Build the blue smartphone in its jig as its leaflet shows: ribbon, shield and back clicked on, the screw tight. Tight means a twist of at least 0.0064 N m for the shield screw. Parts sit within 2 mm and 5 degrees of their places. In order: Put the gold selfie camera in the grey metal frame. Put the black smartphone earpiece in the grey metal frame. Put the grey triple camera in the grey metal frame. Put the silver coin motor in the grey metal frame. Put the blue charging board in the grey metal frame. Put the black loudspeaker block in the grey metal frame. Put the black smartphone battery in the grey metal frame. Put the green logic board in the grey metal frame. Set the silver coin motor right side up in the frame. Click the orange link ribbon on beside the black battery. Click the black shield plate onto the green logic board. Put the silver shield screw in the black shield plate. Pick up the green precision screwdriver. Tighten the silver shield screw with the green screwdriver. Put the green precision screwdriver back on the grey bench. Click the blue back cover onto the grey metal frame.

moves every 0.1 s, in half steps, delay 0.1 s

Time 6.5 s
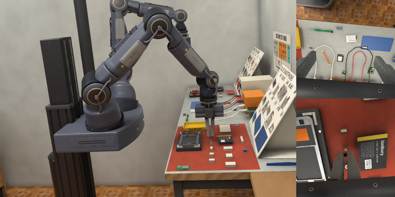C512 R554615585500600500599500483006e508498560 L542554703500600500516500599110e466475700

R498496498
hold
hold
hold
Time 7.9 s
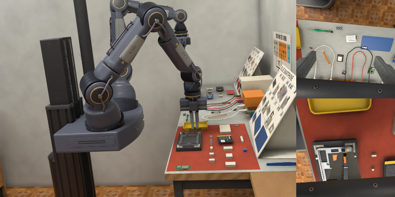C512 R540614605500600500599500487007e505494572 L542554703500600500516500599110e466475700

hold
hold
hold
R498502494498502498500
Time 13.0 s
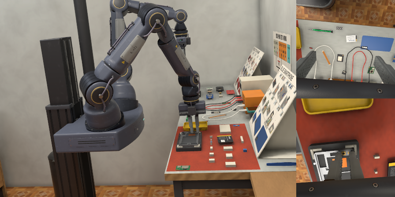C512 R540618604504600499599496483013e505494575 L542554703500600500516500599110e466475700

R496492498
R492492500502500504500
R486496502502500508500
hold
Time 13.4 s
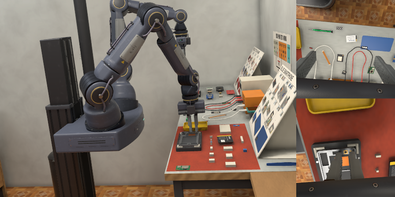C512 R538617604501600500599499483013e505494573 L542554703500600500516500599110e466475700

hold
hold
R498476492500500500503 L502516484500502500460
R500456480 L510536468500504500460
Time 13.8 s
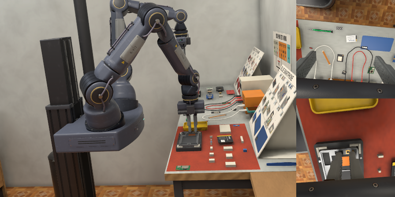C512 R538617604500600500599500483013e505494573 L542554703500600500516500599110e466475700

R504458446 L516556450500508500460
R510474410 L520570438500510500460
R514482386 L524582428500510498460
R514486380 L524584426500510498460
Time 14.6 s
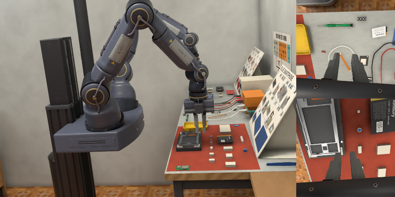C512 R543606563500600500599500483016e493489545 L552588675499600500529500596022e494481696

R512488388 L526584428500510498500
R512488396 L524586428500512498500
R510490416 L522582434498510498500
R506492440 L520578444498508498500
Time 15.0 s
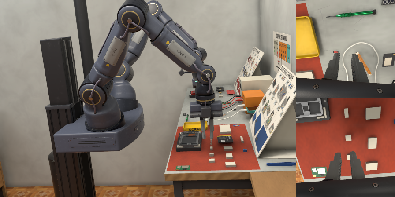C512 R546604541500600500599500483016e489491536 L557606660500600500536500593022e512489688

R502496470 L514566464500506500500
L504550484
L500526496
L498508500
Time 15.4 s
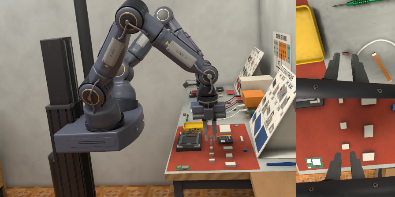C512 R546604537500600500599500483016e488491534 L559617655499600500539500592022e521495683

hold
R498498500
hold
hold
R498498502
L498498502
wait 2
L498498500
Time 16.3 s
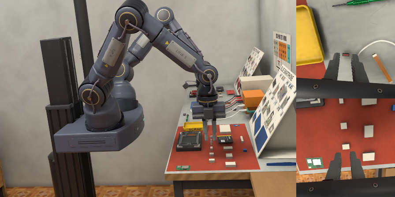C512 R546604538500600500599500483016e488491535 L559616655500600500539500592022e521495683

hold
L498504500
L498514502500500498500
L498524502
L498526502
L500520502
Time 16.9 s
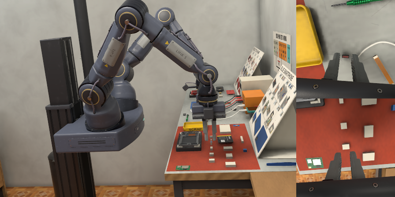C512 R546604538500600500599500483016e488491535 L559619656500600500539500592022e522497682

L500514502
L498508500
L498504500
hold
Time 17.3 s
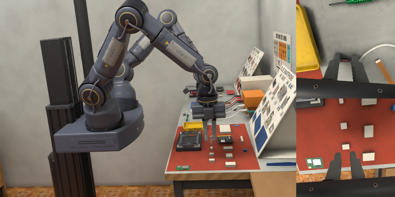C512 R546604538500600500599500483016e488491535 L559623656500600500539500592022e524499682

hold
L498498500498500500497
L498498500498500500496
hold
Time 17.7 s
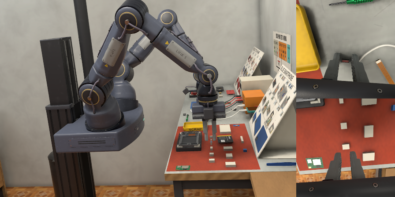C512 R546604538500600500599500483016e488491535 L559623656500600500539500592022e524499682

hold
hold
L500498500500500500497
hold
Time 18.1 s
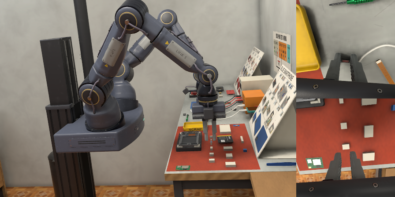C512 R546604538500600500599500483016e488491535 L559623656500600499539500592018e524499682

L498500502500500500497
hold
hold
L498494500500500500496
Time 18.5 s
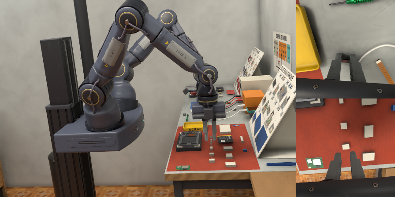C512 R546604538500600500599500483016e488491535 L559623656500600499539500592015e524499682

L498486500500500500509
L498476500
L500470500
L498474500
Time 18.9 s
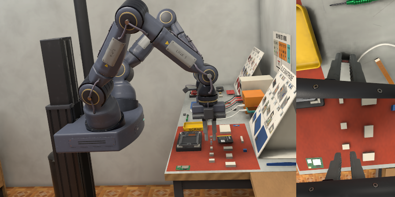C512 R546604538500600500599500483016e488491535 L559620656500600500539500592015e522497683

hold
hold
hold
hold
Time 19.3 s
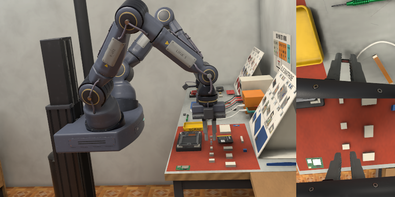C512 R546604538500600500599500483016e488491535 L559618656500600500539500592015e521496683

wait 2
L496476494500494500500
L490456484500484500500
L480458458500460498500
L466480436500436500500
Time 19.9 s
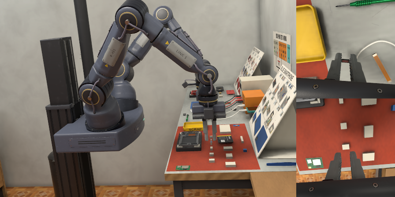C512 R546604538500600500599500483016e488491535 L558612653500600500531500595015e517491681

L460494424500422500500
L460498422500418500500
L458498420500416500500
R498498502 L458498418500416502500
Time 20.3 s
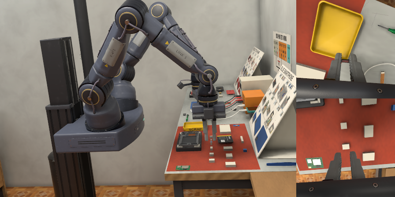C512 R546604538500600500599500483016e488491535 L550611637501600500476500597015e514488665

L460498422498420500500e480496426
L460500420498418500500e474498424
L460500422500418500500e468500422
L460500422500418500500e464502422
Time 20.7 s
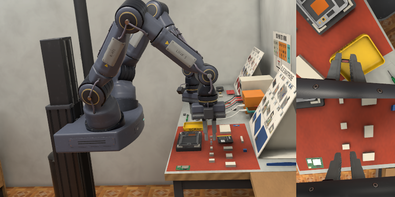C512 R546604538500600500599500483016e488491535 L542611621500600500427500568015e508487649

L460502424500422500500
L464510434498432500500
L476524456498454500500
L490534482500478500500
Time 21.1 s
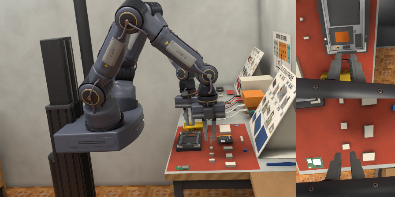C512 R546604538500600500599500483016e489491535 L535612606500600500402500522015e502489634

L496526496500492500500
hold
hold
hold
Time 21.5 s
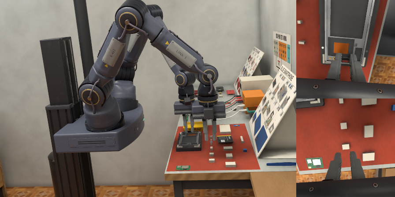C512 R546604538500600500599500483016e488491535 L534617604500600500401500516015e503491632

L502504502
L504510502500500500515
L502508502500500500504
hold
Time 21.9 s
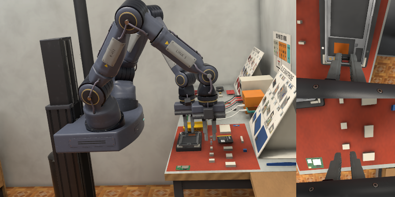C512 R546604538500600500599500483016e488491535 L535618604500600500401500516018e504493631

L498498502500500498497
L498500502500500498497
hold
L500498502500500500497
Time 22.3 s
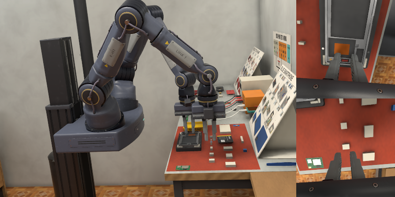C512 R546604538500600500599500483016e488491535 L534618604501600500401501516023e503492631

L500498502500500500497
hold
L498500502500500500497
hold
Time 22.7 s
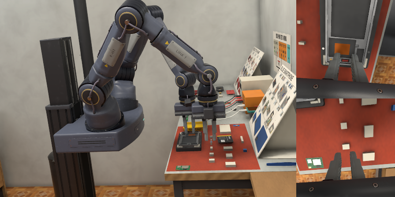C512 R546604538500600500599500483016e488491535 L535618604501600500401500516023e503493631

hold
L498488502498500500495
L498476504
L498460510
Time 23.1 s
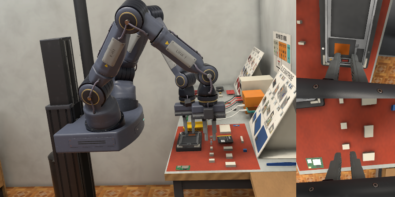C512 R546604538500600500599500483016e488491535 L535618605500600500401500516019e503492631

L500452522
L500464560
L502482598
L502494622
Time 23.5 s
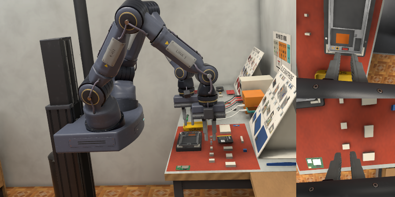C512 R546604537500600500599500483016e488491535 L535610613500600500401500516019e500485642

L504496626
L502498626
L502500626
L502500626e508492582
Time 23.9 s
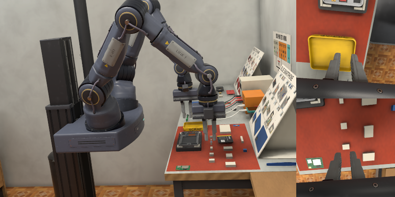C512 R546604538500600500599500483016e489491535 L536609635500600499401501516019e502482654

L502500626e504494584
L502498626e500496582
L502498626e496500578
L502500624e494502572
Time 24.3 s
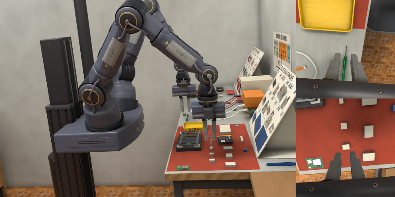C512 R546604538500600500599500483016e489491535 L537609664500600499401500516019e502480676

L502500626e492506570
L502504620e496510564
L502512608e506516554
L500530566e526522530
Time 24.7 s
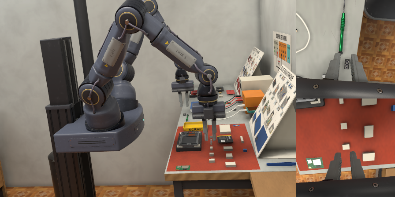C512 R546604538500600500599500483016e489491535 L537609687500600499401501516019e501481687

L500540530502502500500e538526512
L500530506
hold
hold
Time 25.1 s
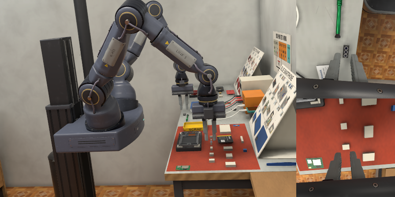C512 R546604538500600500599500483016e489491535 L538616696500600500401500517019e506486692

hold
hold
hold
L498510500
L498520500
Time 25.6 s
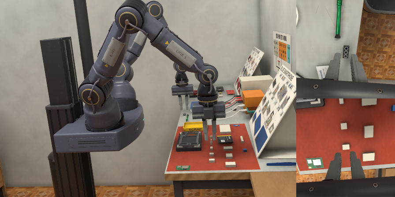C512 R546604538500600500599500483016e489491535 L538617696500600500401500517019e507486691

L498526500
L498522498
L498518498
L498512500500498500500
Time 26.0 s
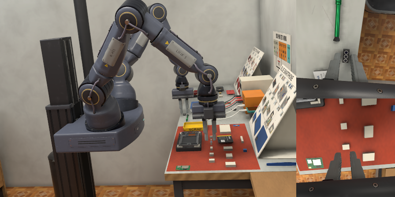C512 R546604538500600500599500483016e489491535 L538621695500600500401500517019e511489692

hold
L498502500
hold
L498500500500500500497
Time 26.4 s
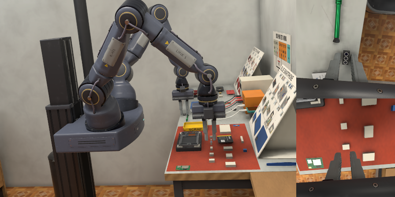C512 R546604538500600500599500483016e488491535 L538623695500600500401500516019e512490692

L498498500
hold
hold
L498498500500500500497
hold
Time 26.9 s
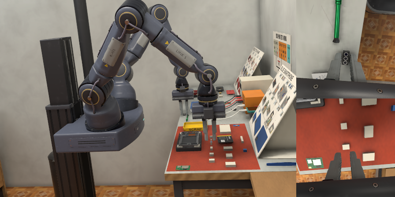C512 R546604538500600500599500483016e489491535 L537623695500600500401500516013e512490692

L498498500500500500497
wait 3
L498496500
L498488500
L498478500
